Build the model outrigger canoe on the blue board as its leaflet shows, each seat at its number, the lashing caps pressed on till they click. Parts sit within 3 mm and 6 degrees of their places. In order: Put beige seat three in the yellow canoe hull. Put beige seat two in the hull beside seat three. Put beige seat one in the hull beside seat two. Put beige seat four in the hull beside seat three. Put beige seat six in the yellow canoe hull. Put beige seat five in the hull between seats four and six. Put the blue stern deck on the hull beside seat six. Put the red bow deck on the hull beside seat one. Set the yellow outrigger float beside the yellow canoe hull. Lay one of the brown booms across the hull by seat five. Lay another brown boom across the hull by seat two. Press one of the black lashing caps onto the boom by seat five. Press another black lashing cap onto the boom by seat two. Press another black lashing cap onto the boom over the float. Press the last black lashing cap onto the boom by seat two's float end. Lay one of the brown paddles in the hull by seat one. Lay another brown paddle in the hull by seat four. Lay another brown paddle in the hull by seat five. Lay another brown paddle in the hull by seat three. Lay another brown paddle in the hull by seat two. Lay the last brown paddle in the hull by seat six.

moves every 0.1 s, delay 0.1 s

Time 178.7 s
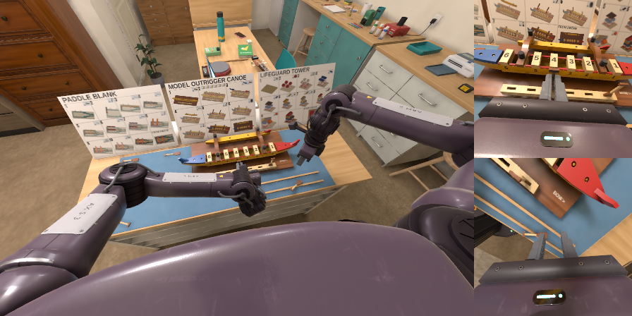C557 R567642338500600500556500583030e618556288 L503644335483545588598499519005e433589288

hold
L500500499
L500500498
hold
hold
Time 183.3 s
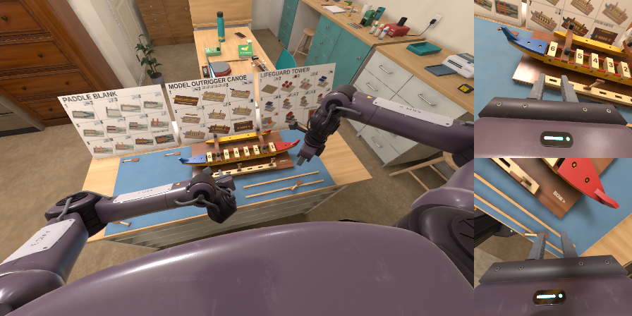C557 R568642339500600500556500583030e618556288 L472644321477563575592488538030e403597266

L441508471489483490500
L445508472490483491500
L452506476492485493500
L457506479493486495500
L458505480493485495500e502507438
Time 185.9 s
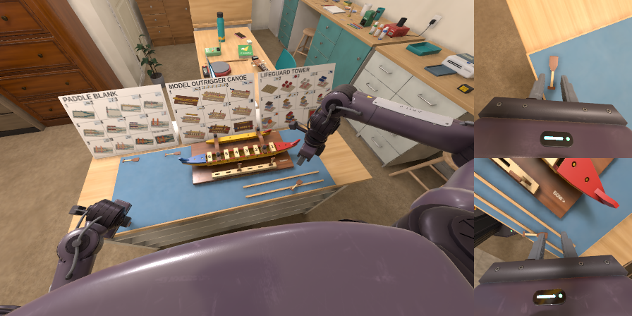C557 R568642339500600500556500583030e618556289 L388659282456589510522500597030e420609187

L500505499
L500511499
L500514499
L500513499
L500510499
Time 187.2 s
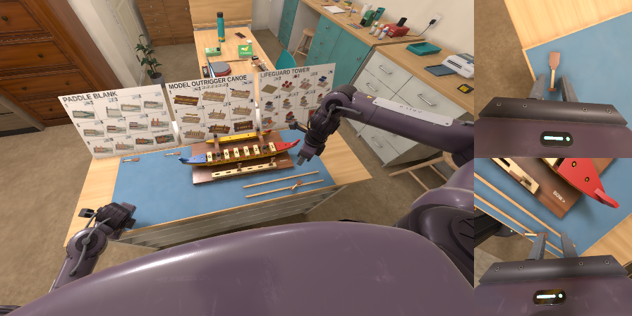C557 R568642339500600500556500583030e618556289 L389667282456589510522500597030e412606188

hold
hold
hold
hold
hold
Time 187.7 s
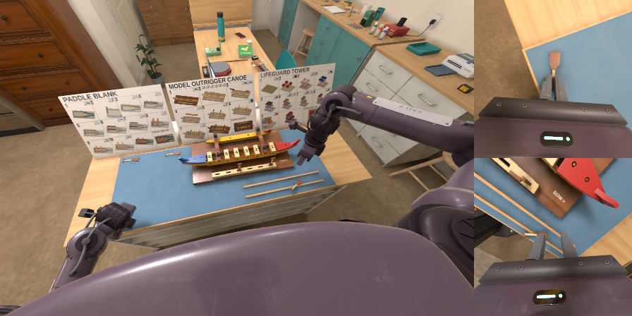C557 R568642339500600500556500583030e618556289 L389667282456589510522500597005e412606188

hold
L504486501503498499500
L512473505506495498500
L530472514512490497500
L546477523519484495500
L553484528523480492500
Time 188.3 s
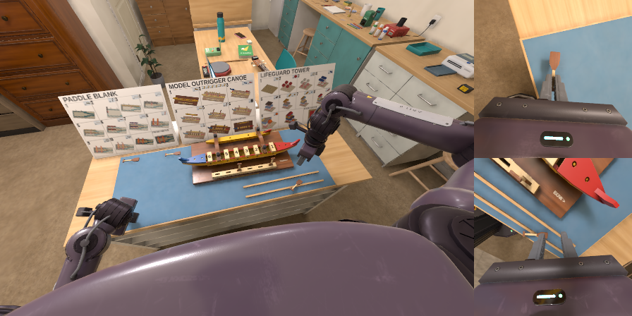C557 R568642339500600500556500583030e618556289 L398657287458589518511485598005e416608187

L554489528525478489500
L546492523523481488500
L536494517519484489500
L533495515517486489500
L531495514516487489500
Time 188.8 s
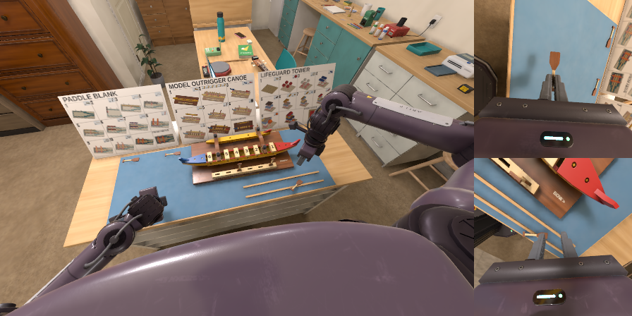C557 R568642339500600500556500583030e618556289 L425651300464584541468448579005e387595208

L528495513515487489500
L526496513514488489500e489490541
L526496512513489490500
L526496511513489489500
L529496513514488487500
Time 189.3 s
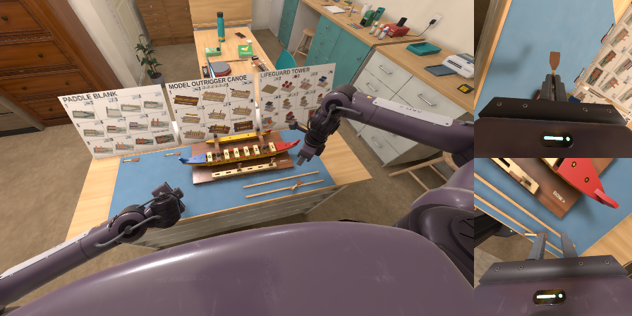C557 R568642339500600500556500583030e618556288 L439649308469578555441439553005e380587233

L531495515515487485500e506491551
L533494515516486484500e513493553
L539492518519485481500e522490559
L548490522522483476500e533487567
L555489526523482473500e544487566
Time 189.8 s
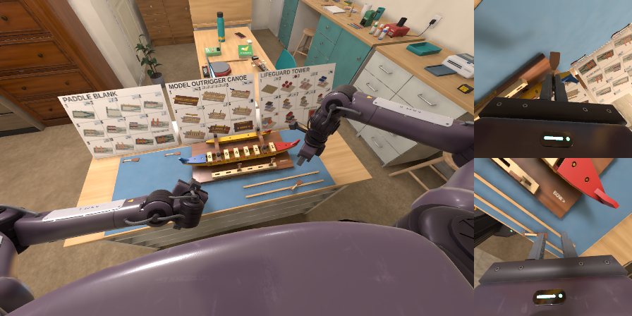C557 R568642339500600500556500583030e618556288 L460645318476564573413453513005e390580267

L557488527522484472500e551490557
L555489525519487474500
L552492523516491478500
L540499517511494484500
L523507510507497490500
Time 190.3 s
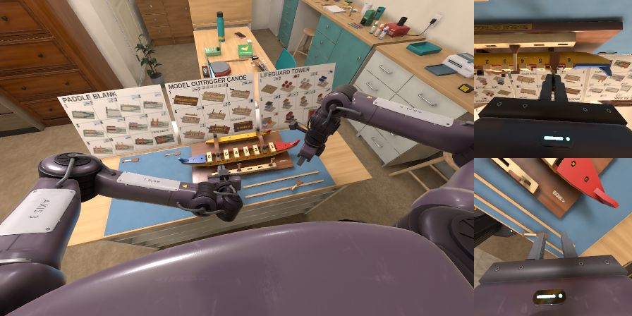C557 R567642338500600500556500583030e617556288 L488641332482547586402495482005e416577289

L509510503503499495500
L502505500
hold
hold
L500499499
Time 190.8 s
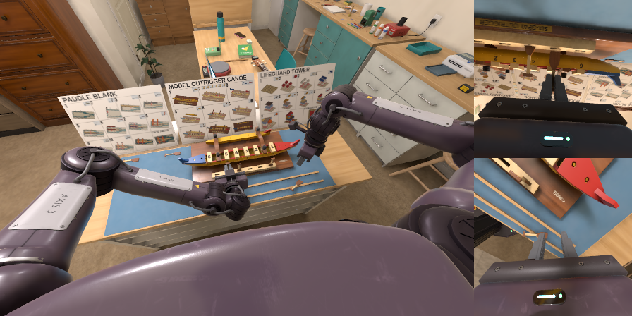C557 R567642339500600500556500583030e618556288 L491644333483546587402500481005e420577291

hold
hold
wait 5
L499499498
hold
hold
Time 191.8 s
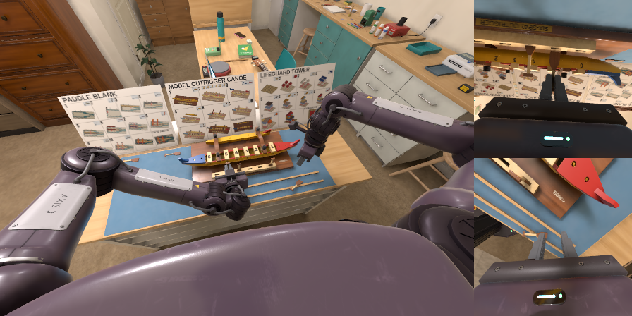C557 R567642339500600500556500583030e618556288 L491644333483546587402500481005e420577290

hold
L498501499501500500500
L498502500
L499503500
L499504499
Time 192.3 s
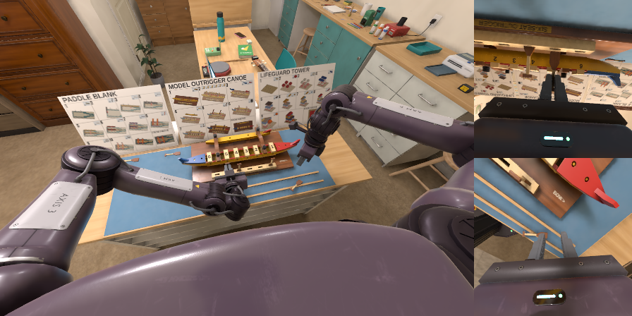C557 R567642339500600500556500583030e618556288 L491645333483545588402500481005e421577291

L499504498
L500503498
L500502499
hold
hold
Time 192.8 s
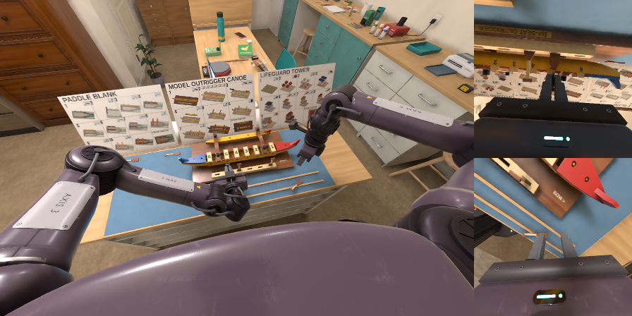C557 R567642339500600500556500583030e618556288 L491646333483545588402500481005e422577291

hold
L499504499
L499509499
L499508498
L499505498
L499502499
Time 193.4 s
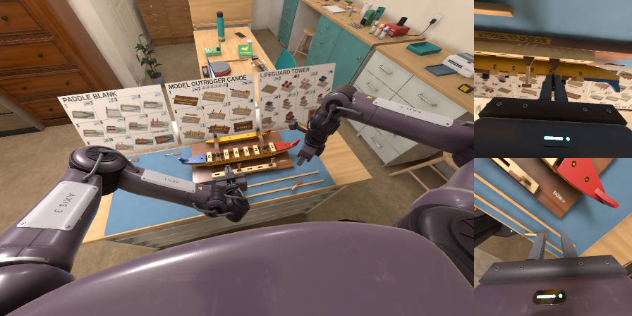C557 R567642339500600500556500583030e618556288 L491649333483545588402500481005e423577291

hold
hold
L499499499500500500525
hold
hold
hold
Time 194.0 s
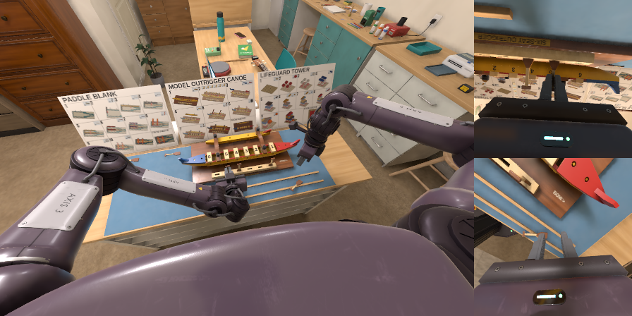C557 R567642339500600500556500583030e618556288 L491650333483545588402500481010e423578291

hold
hold
L500491499
L500476499
L488468504
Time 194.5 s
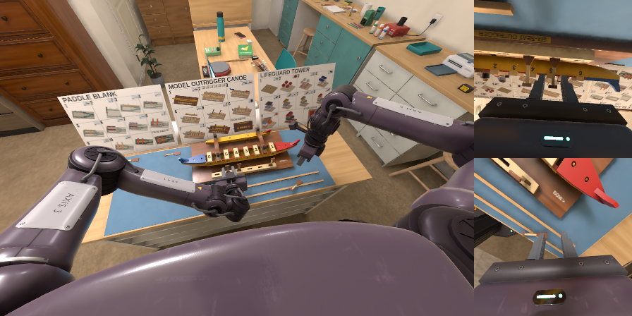C557 R567642338500600500556500583030e617556288 L491645333483545588402500481030e421577291

L469470512
L453479520
L444490525
L441498526500499500500
L442500525498498499500
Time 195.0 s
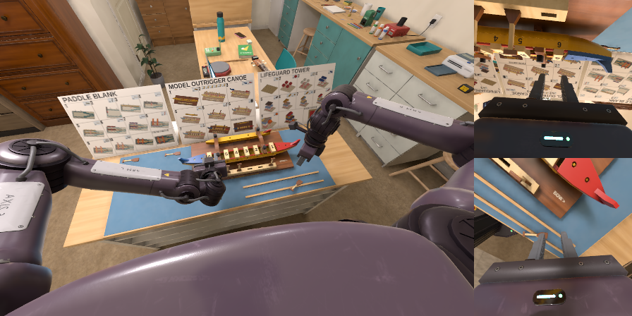C557 R568642339500600500556500583030e618556288 L470636343483545588402500481030e405565287

L453500520496496498500
L470501511493493497500e476526470
L480502505491491497500
L482502504491490497500
L483502504491490497500
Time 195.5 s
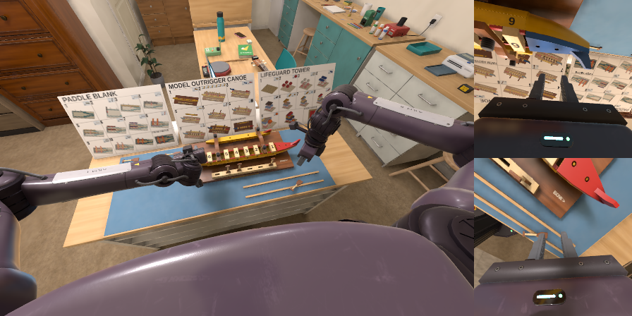C557 R568642338500600500556500583030e618556288 L451637351475556579405501469030e390570272

L483500504491490497500
L483500504491489496500
L484501504490488495500
L484501503489488494500
L484502502490487493500
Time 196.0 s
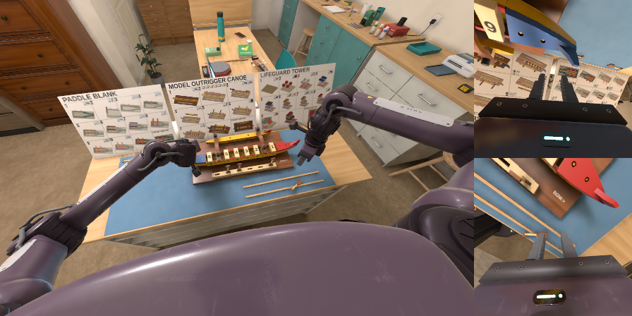C557 R568642339500600500556500583030e618556288 L441638354466574558414501449030e403603258

L485501502490487493500
L484501503489485491500
L478503504485479486500
L474505505482474481500
L475507506482471476500
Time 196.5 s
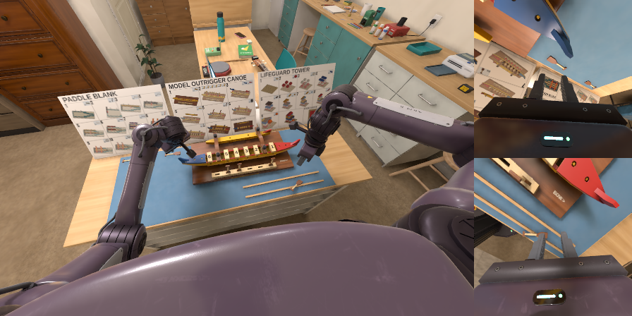C557 R568642339500600500556500583030e618556288 L431641355469591529433501426030e427614259

L476507508484469473500
L476508510487469471500
L476510512490469470500
L478515513495469470500
L480521514498470471500
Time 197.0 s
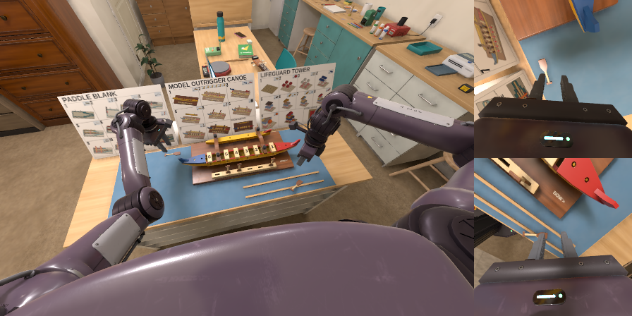C557 R568642338500600500556500583030e618556287 L418650361523597498490500400030e436600279

L486523511501477478500
L492521507502485487500
L496512503502492494500
hold
hold
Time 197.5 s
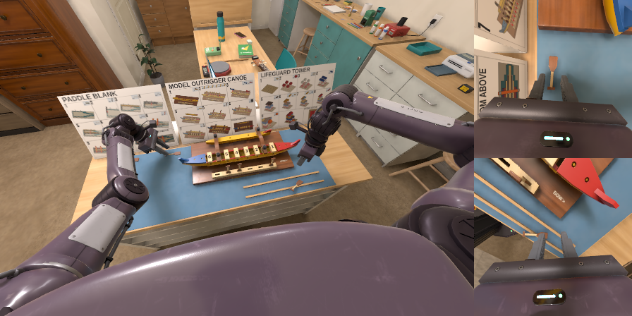C557 R568642338500600500556500583030e618556287 L415659364546589506514500401030e430596282

hold
L499499499
L499499499
L499501499
L499507498
L500512497
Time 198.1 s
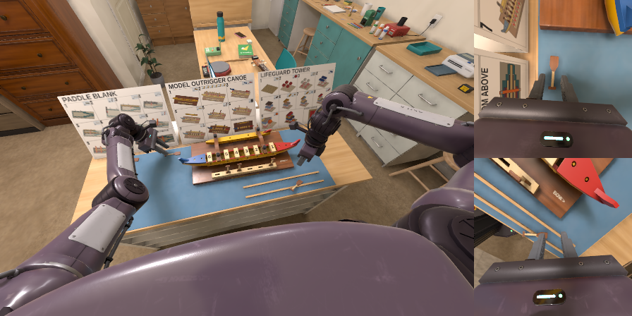C557 R568642338500600500556500583030e618556287 L415660364545589507515500401030e429596281

L500513497
L500511498
L500507498
L500504498
hold
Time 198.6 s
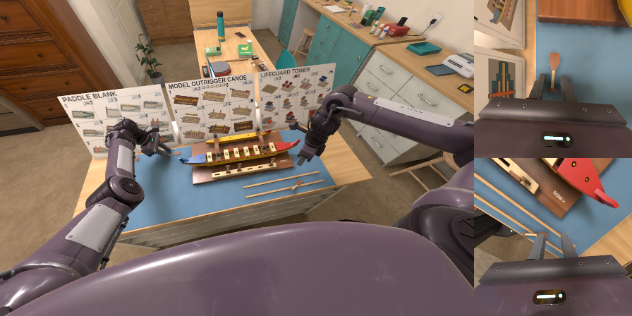C557 R568642338500600500556500583030e618556287 L415666364545589507515500401030e427595281

hold
hold
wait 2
L501498497
hold
hold
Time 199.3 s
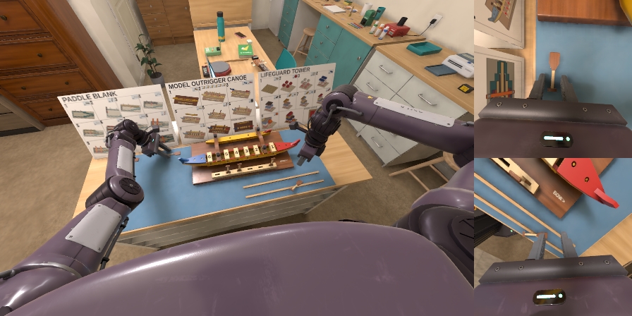C557 R568642338500600500556500583030e618556287 L415667364545589507515500401030e427595281

hold
L500499498500500500470
hold
hold
hold
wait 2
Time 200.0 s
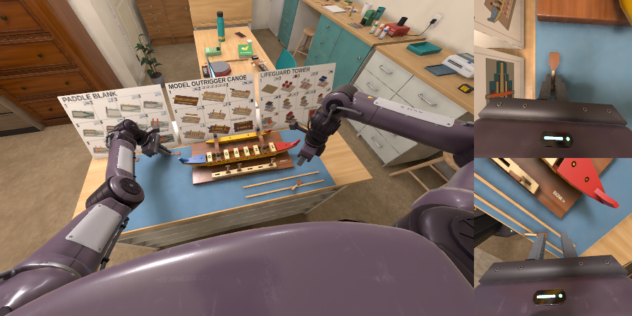C557 R568642338500600500556500583030e618556287 L415667364545589507515500401005e427595281

hold
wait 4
Le493495502
Le490493502
L500493498501501500500
L501479499505503502500e508505498
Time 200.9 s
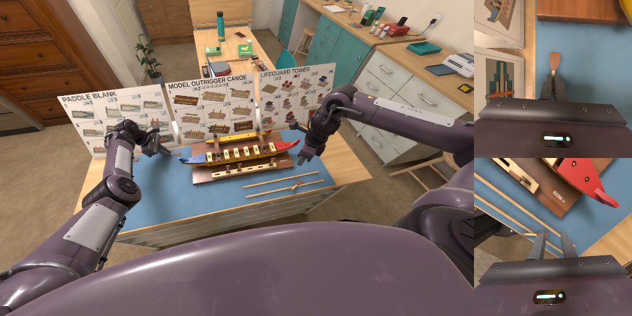C557 R568642338500600500556500583030e618556287 L415666364545589507514501401005e425595281

L506466498510507505500e521513495
L513460496516512509500e531517492
L519458495522516513500e538517491
L525462494525520517500
L530468492527522521500
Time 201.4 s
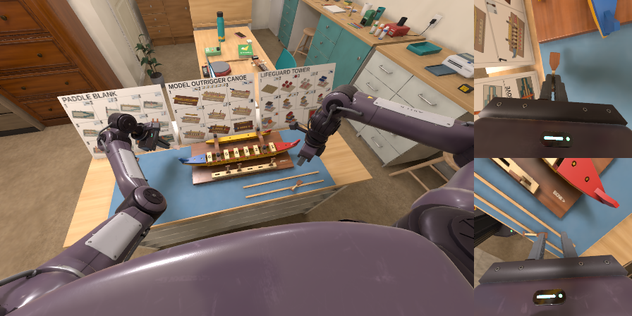C557 R568642338500600500556500583030e618556287 L421648363531591526492530405005e440603277

L532475492526522523500
L531480493523521523500
L530484493520519523500
L531487493519518523500
L534489493518517523500
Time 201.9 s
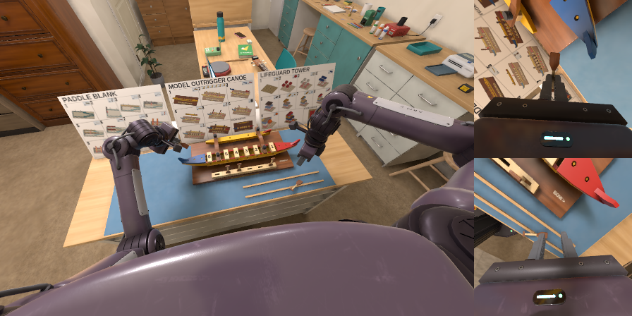C557 R568642339500600500556500583030e618556288 L439635360505581559437549439005e431619249

L531492492515515521500
L526495492512512518500
L523495493511509516500
L521495493510508516500
L520495493509507516500
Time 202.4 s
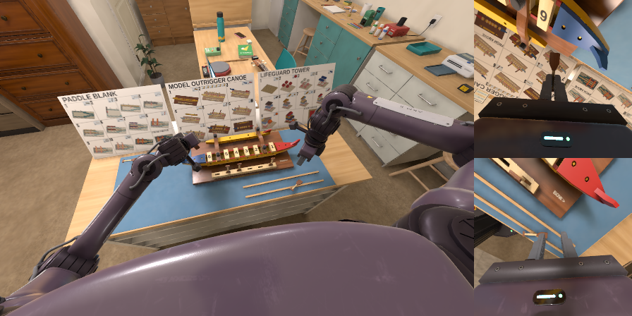C557 R568642339500600500556500583030e618556288 L454631356494565576412533465005e400606246

L521495493508506515500
L522497492506505514500
L522497491506505514500
L523497491506505514500
L530497489505504513500
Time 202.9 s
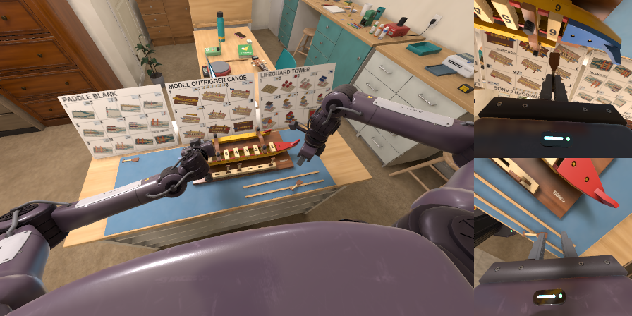C557 R568642339500600500556500583030e618556288 L466629353486551585403511477005e394585268

L545498484504503511500
L556499481503502508500
L560500479
L560504478500500501500
L558508479
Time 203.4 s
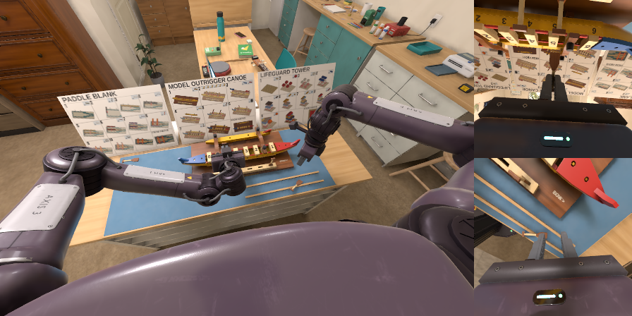C557 R568642338500600500556500583030e617556288 L495629344482545587402500480005e421576291

L553515481
L545525484
L531528489
L515525494
L503517497
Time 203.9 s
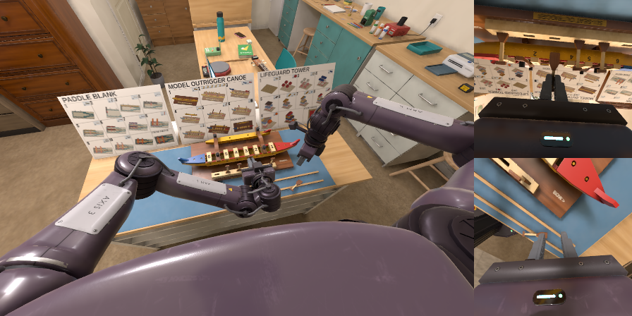C557 R567642339500600500556500583030e617556288 L515641337482545587402500480005e443585291

L499507498
hold
hold
hold
L499499499
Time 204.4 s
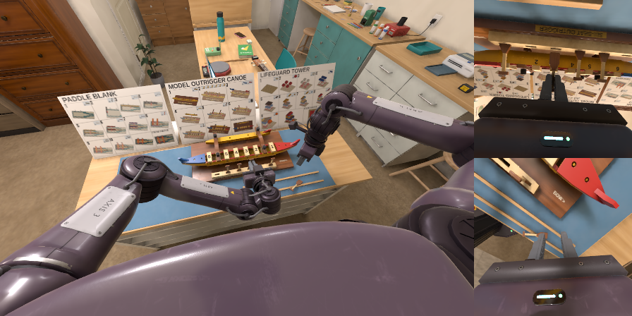C557 R567642339500600500556500583030e617556288 L516643337483546587402500481005e444586291

hold
L497499500
hold
hold
hold
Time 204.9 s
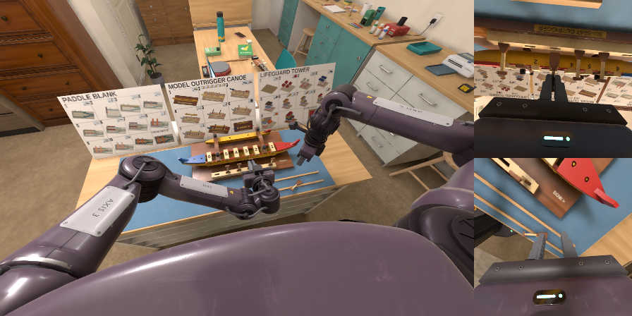C557 R567642339500600500556500583030e617556288 L515643337483546587402500481005e443586291

hold
hold
L499500499
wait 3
L499500499501500500500
L499502499
L499503499
L500503498
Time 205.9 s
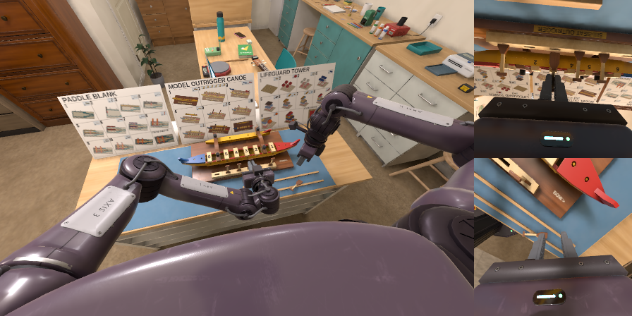C557 R567642339500600500556500583030e617556288 L515644338483545588402500481005e443586291

L500503499
L499503499
L499502499500501500500
hold
hold
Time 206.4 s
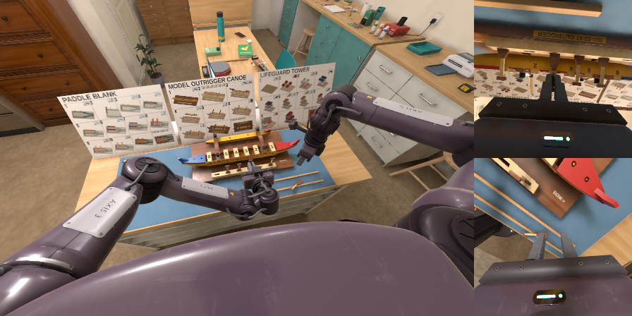C557 R567642339500600500556500583030e617556288 L515646338483545588402500481005e444587290

hold
L499504498
L499509498
L500508498
L500505499
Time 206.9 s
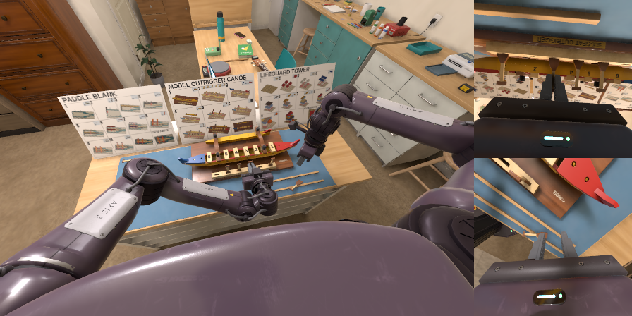C557 R567642339500600500556500583030e617556288 L515649337483545588402500481005e444588289

L499502499
hold
L499499499
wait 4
L500499499
hold
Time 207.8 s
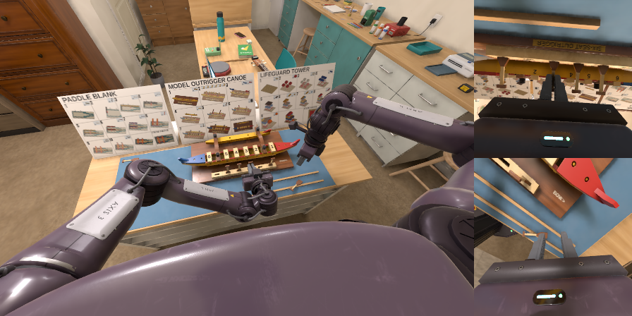C557 R567642339500600500556500583030e617556288 L515650338483545588402500481005e445588289

hold
hold
L499499498500500500525
hold
hold
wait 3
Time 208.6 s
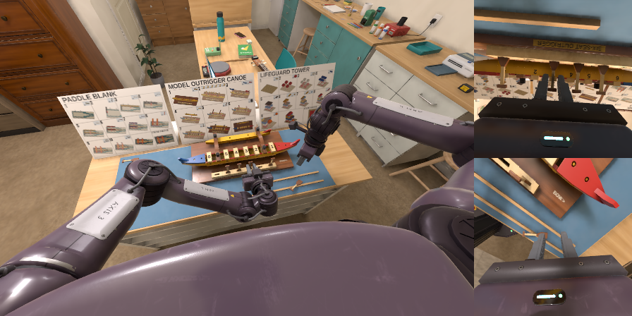C557 R567642339500600500556500583030e617556288 L515650337483545588402500481025e445588289

hold
hold
R499497499501505499500 L499490499
R499493498503513498500 L499474499
R498492497506524497500 L486467496
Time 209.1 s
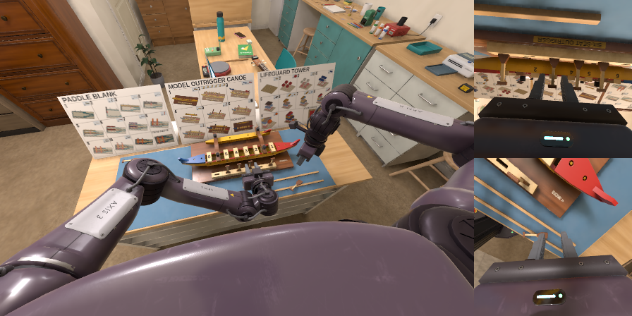C557 R567641338501600501561498579030e617556288 L515647337483545588402500481030e444588290

R498494497509536496500e501496500 L463472490
R498497496511543496500e500495502 L444482486
R497498497513544497500e498498504 L435492485
R498499497514544499500 L433498485
R499499496516544501500e496494507 L433500484e462461497
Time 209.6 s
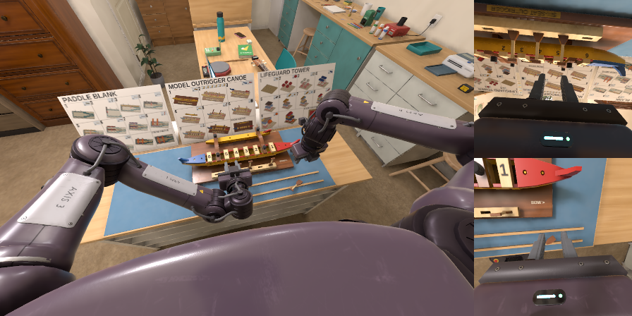C557 R567640338513598516597484518030e618555288 L491637332484545588402500482030e427572294

R499499496517542502500e493487511 L433501483498500501500e452464488
R498499497517540503500e490487516 L432502483492501502500
R498499497514532503500e489489515 L444503484490501502500
R498499498508517502500 L467502489492501501500
R500500499503507501500 L484501493493502501500
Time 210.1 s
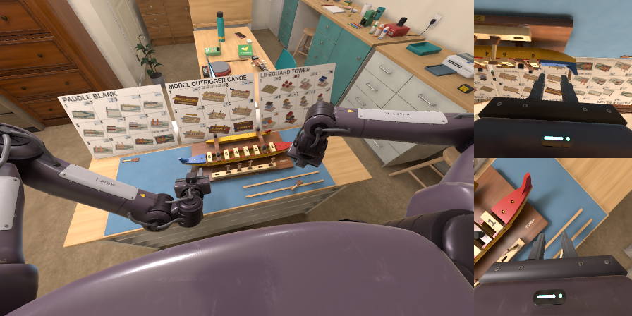C557 R567639337525592531586494449030e615550294 L459637324484554583401496484030e401554286

R502501498501504501500e498497504 L489501495494502501500
R501500499502503501500 L489501495494501501500
R499500499502503501500 L488501495494501501500
R499500498502504500500 L486501494495502501500
R499499498502504500500e495497506 L488501495495502500500
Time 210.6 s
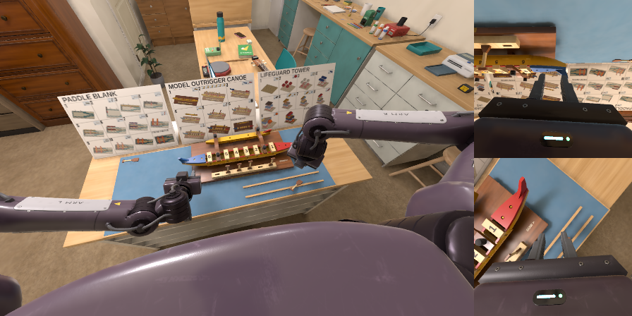C557 R567640336525591532582498442030e614548294 L452638322486563576401492488030e383564265

R499500499502503501500 L488500495495502500500
R500500499502503501500 L487501495495502501500e491523455
R500500499501503500500 L487500496495502501500e498521461
R500499499501502500500 L489500496494502501500e502522469
L487501495493502501500
